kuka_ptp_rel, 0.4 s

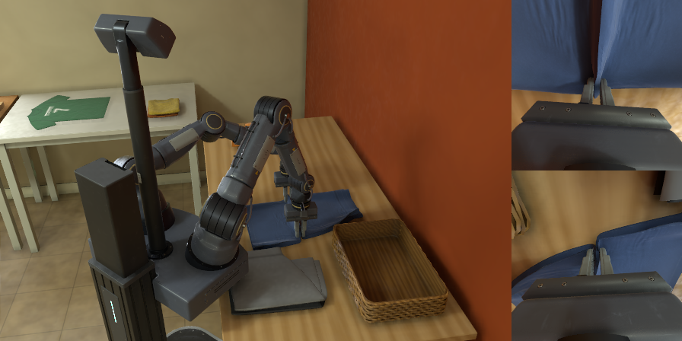R joints -19 53 -32 108 14 23 120, 440 -215 18, 0 0 -100, -72 69 0, 11. L joints -11 84 27 47 -52 67 -90, 600 -51 18, 0 -1 -100, -72 69 -1, 11. Torso joints 538. Base. Camera -746 -989 1111, 67 55 -50, 62 -78 -3

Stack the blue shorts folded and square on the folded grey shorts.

R: PTP_REL {A1 0.18, A2 0.09, A3 0.19, A4 -0.02, A5 0.09, A6 -0.07, A7 -0.07}
R: GRIP(14.3)
L: PTP_REL {A1 0.11, A2 -0.08, A3 -0.05, A4 0.27, A5 -0.04, A6 -0.17, A7 0.08}
L: GRIP(6.6)
